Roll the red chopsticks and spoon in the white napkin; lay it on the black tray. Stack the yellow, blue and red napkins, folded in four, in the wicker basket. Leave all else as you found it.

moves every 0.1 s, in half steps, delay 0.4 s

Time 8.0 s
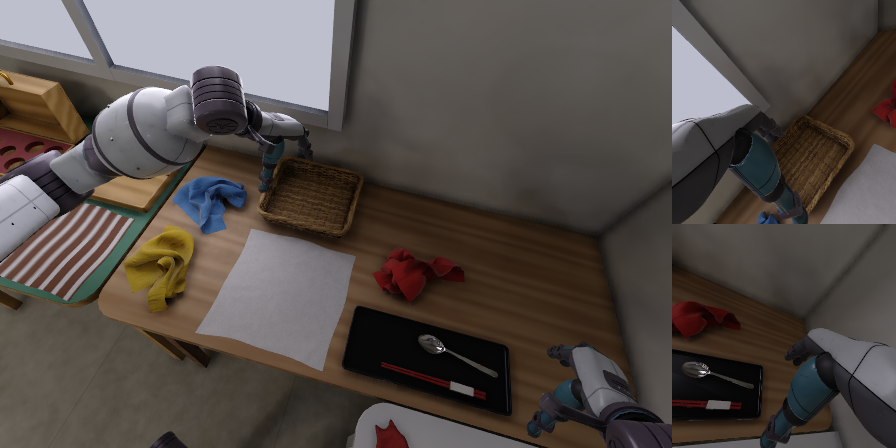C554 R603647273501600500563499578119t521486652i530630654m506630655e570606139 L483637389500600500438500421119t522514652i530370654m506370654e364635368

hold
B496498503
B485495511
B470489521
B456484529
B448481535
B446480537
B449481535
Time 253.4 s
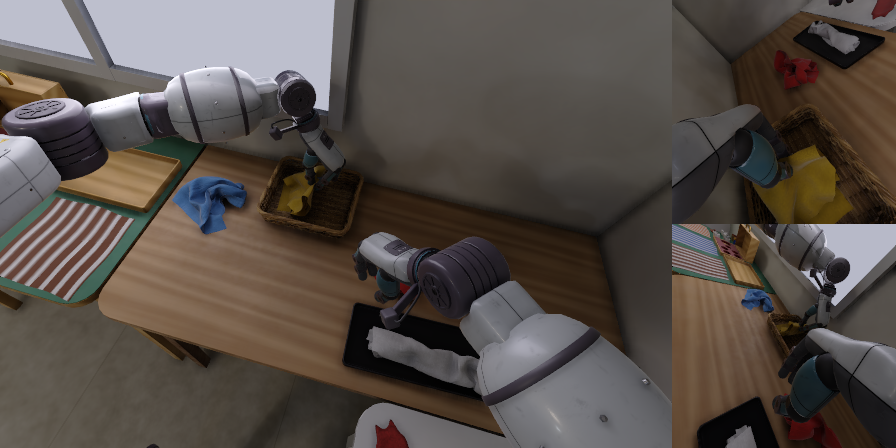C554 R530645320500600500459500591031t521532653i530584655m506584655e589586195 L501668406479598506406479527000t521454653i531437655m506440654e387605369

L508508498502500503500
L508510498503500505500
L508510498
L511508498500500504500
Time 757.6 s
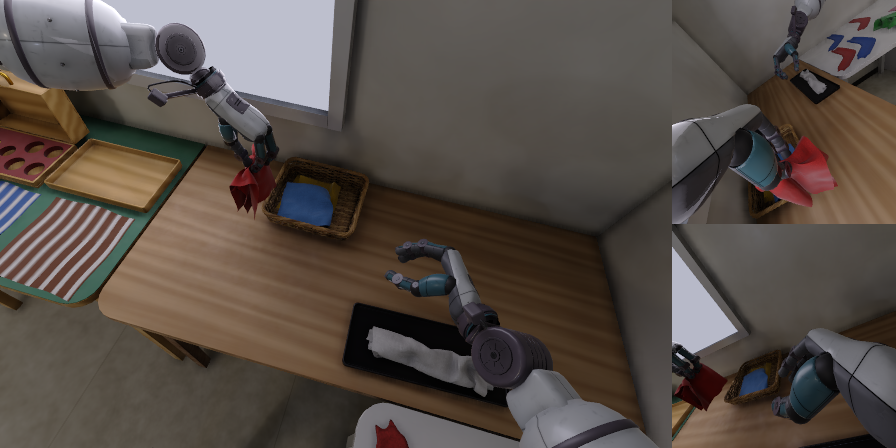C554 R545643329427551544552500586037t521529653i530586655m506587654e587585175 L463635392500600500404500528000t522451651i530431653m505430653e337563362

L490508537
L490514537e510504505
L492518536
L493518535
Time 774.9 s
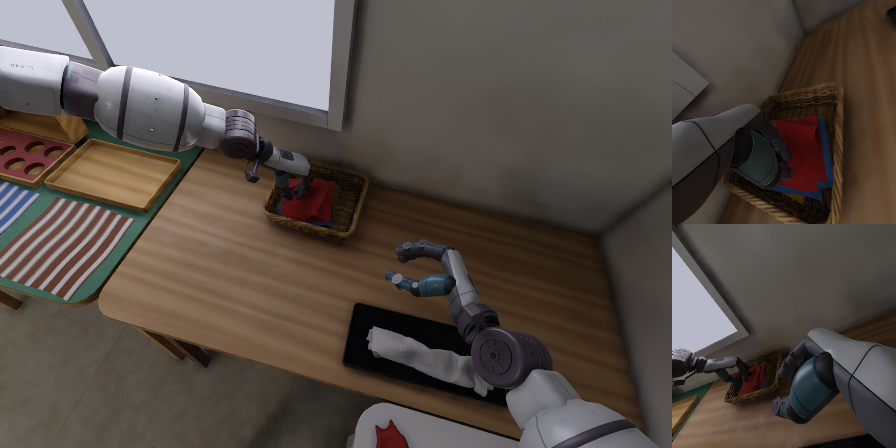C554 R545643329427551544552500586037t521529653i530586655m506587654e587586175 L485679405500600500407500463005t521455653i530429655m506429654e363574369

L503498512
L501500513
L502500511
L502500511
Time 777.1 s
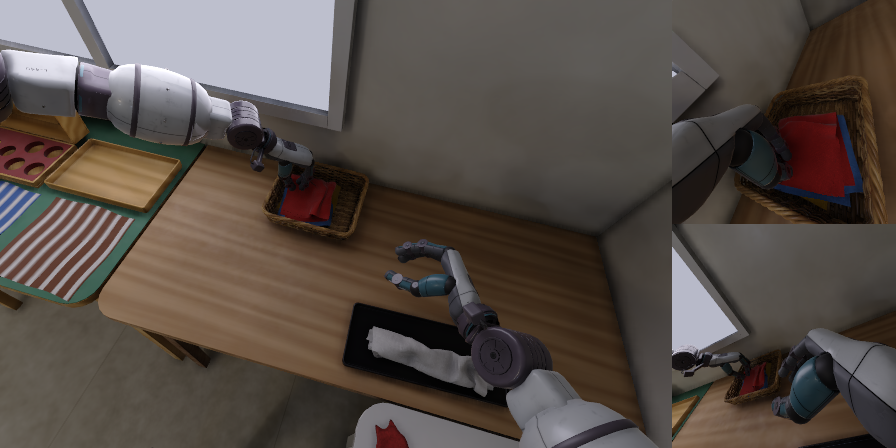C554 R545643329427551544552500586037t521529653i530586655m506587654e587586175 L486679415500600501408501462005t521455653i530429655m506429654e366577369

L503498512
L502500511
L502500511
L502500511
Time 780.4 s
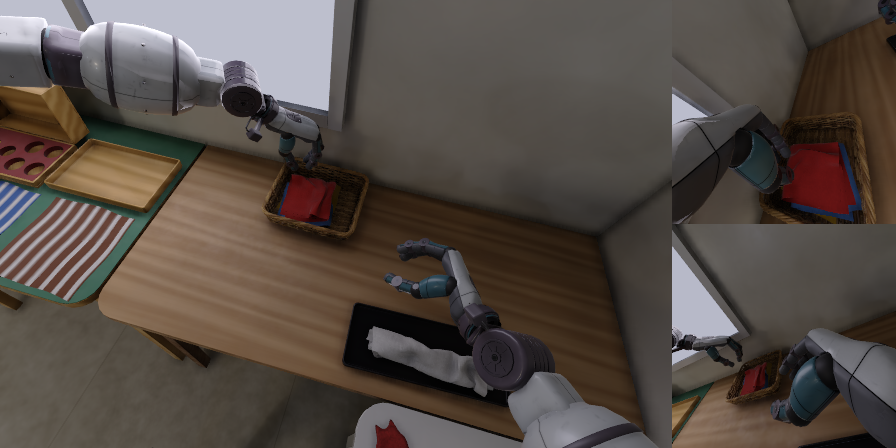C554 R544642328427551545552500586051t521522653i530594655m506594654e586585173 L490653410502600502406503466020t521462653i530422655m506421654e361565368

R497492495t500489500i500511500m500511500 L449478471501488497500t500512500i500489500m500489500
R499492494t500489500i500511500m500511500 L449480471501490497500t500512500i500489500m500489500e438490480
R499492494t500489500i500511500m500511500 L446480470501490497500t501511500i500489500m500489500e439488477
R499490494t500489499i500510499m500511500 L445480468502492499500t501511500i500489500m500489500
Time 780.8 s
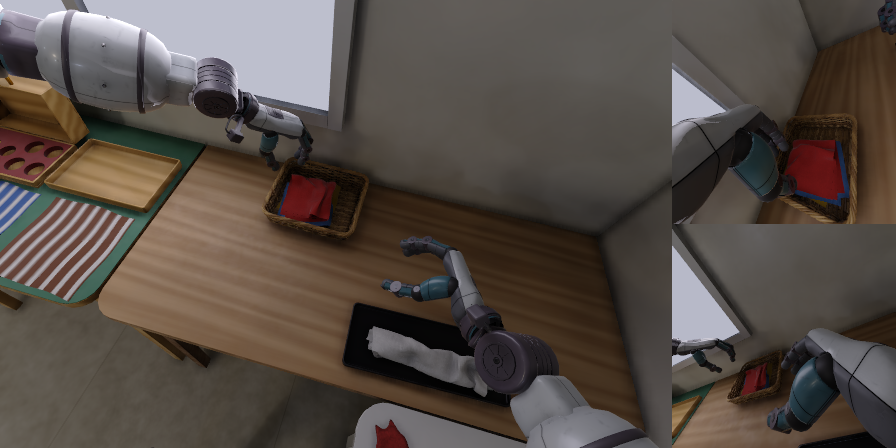C554 R544640327427551544552500586079t521508653i530608655m506608654e586585172 L481647405505600504410506458049t521476653i530407655m506407654e350558365

R497492495i500507499m500508500 L442480468502492499500t500511500i500489500m500489500
R497490495t500496499 L442480468501490497500t500512500i500489500m500489500
R497492495 L442480468501490497500t500512500i500490500m500488500
R500492496 L442484468501490497500t500511499i500489499m500488500
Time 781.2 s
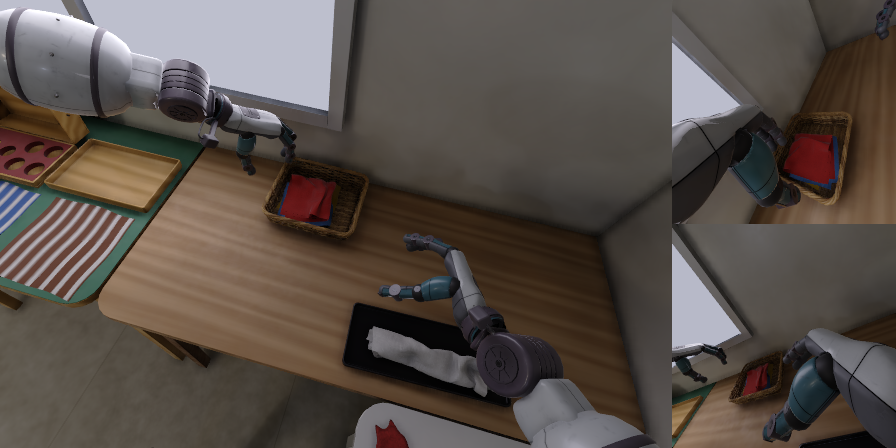C554 R544638326427551545552499586108t521494653i530623655m505622655e586584170 L470642399508600505414509451077t521491653i530393655m506393654e337556360

R500492496 L442484468502490499500t500508498i500491499m500490500e434512466
R500490496 L442486468502492499500i500495499e437510464
R499492494 L445486468501492497500e439514463
R499494494 L446490470501492497500e441522462
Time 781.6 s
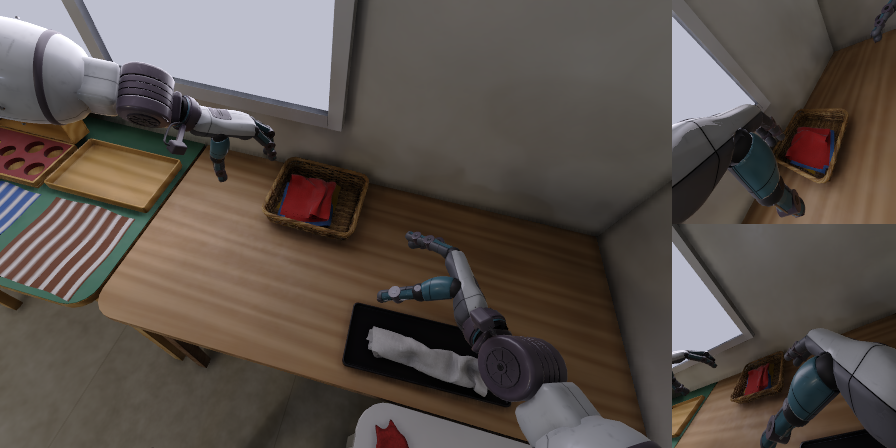C554 R543636325427551544552500586119t521486652i530629653m505630655e585583169 L458638392509599507417512445106t521506653i530379655m505379654e322558354

R498494497 L447492472501492497500t501501500e443540462
R498494497 L450494472500492500500t500501500
R498492497 L451494474502492499500
R500494496 L452496476501494497500
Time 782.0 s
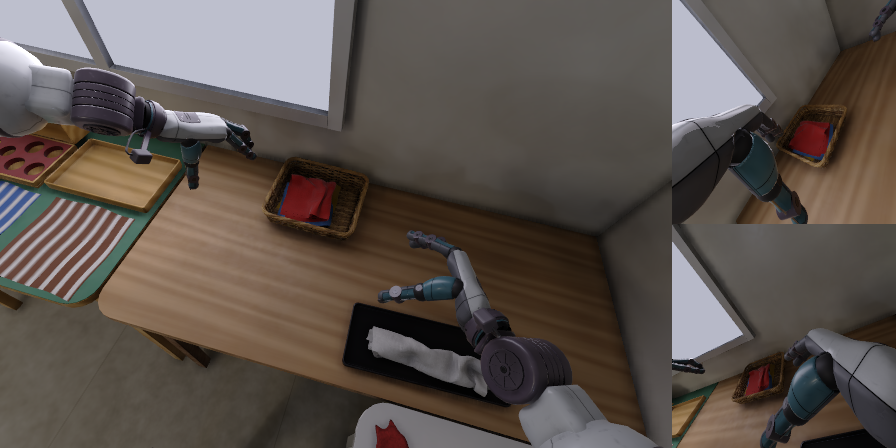C554 R543634324427551545552499586119t521486652i530630653m505630655e585583167 L446635385511599509421514440119t521513652i530371654m505370654e308561346

R500494496 L452496476501494497500
R498494497 L454496475500494500500
R499494498 L459498476500494500500
L475500487500496500500
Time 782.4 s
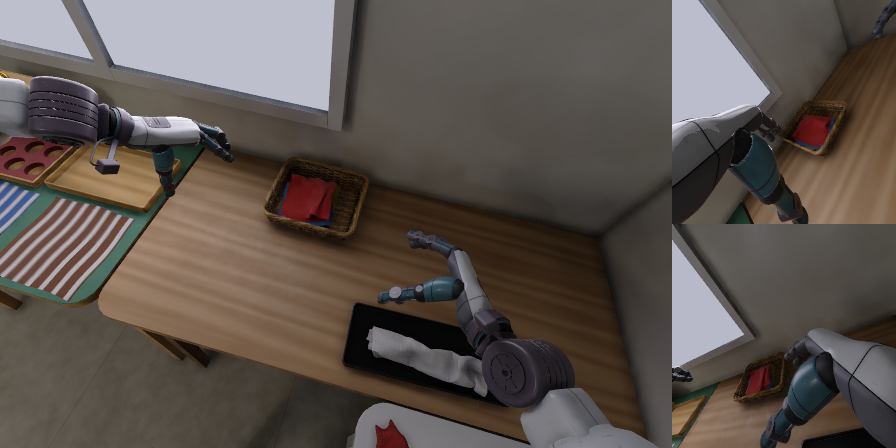C554 R543633323427551545552500586119t521486652i530630653m505630655e585583166 L435633379512599511425516435119t521514652i530370654m505370654e296568338

hold
L501502502
hold
hold
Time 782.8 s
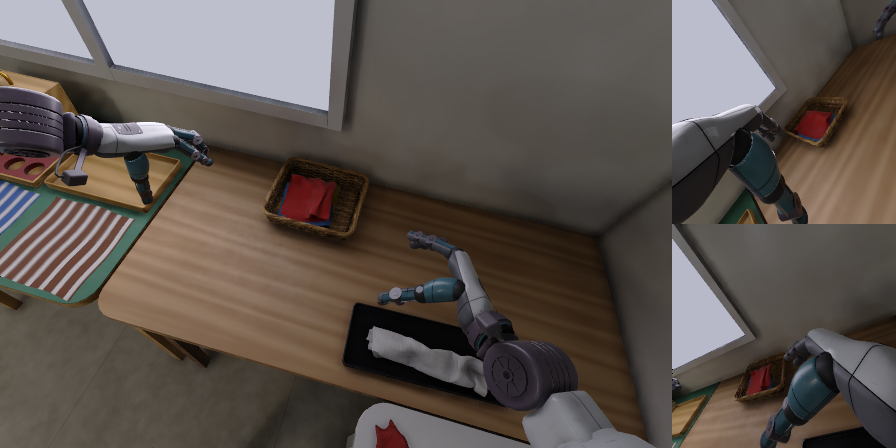C554 R542632322427552544552499586119t521486652i530630653m505630655e584583165 L426632374513598512429518432119t521514652i530370654m505370654e287574329

R499500498
hold
R499500498
R499500498 L500500500
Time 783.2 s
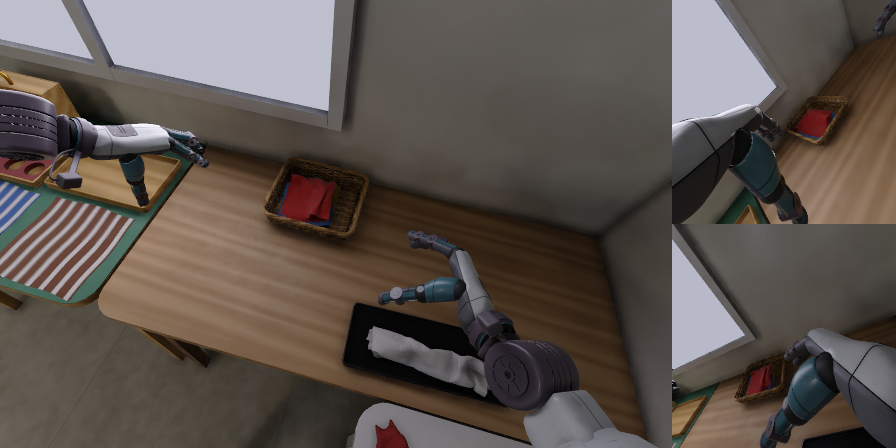C554 R543632322427551544552500586119t521486652i530630653m505630655e584583165 L425633374512598512429517432119t521514652i530370654m505370654e286574328

hold
hold
hold
hold
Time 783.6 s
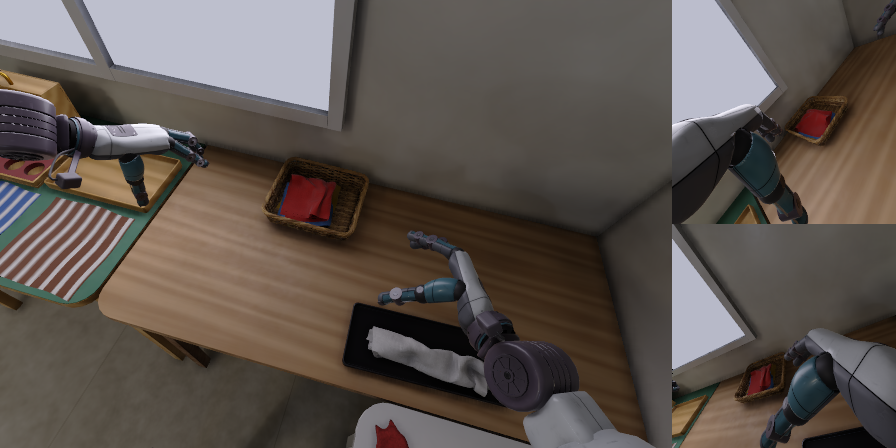C554 R542632322427551544552500586119t521486652i530630653m505630655e584583165 L424633374512598512429517432119t521514652i530370654m505370654e286574328

hold
hold
hold
hold
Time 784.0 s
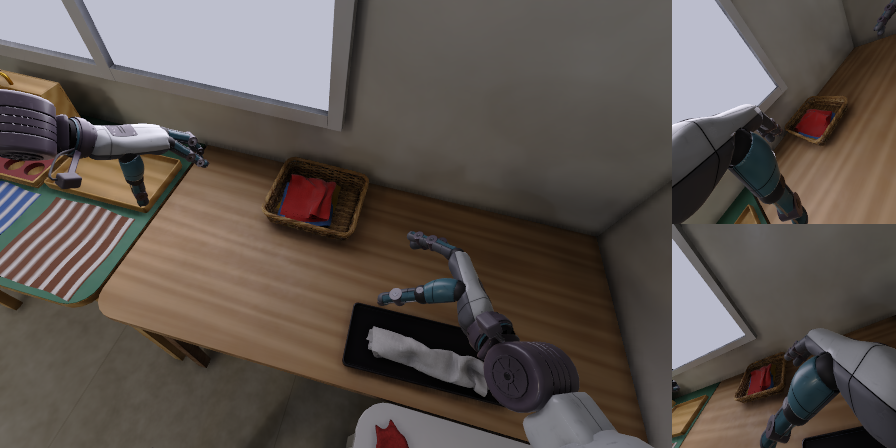C554 R542632322427551544552500586119t521486652i530630653m505630655e584583165 L424633374512598512429517432119t521514652i530370654m505370654e286574328

hold
hold
hold
hold
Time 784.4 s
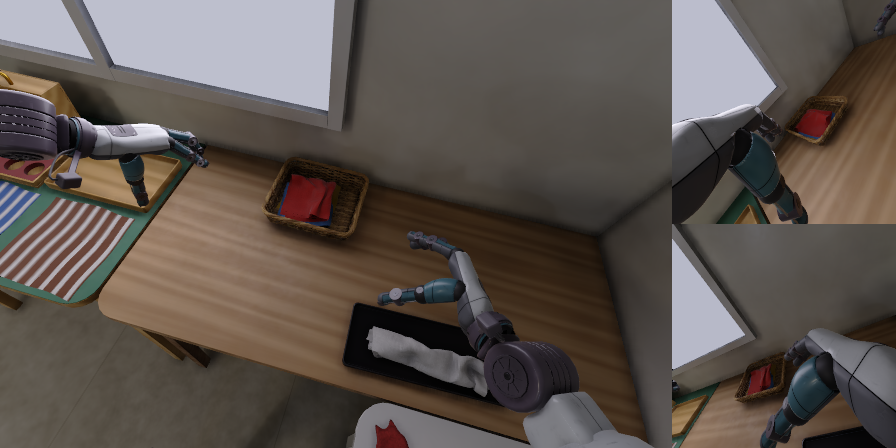C554 R542632322427551544552500586119t521486652i530630653m505630655e584583165 L424633374512598512429517432119t521514652i530370654m505370654e286574328

done
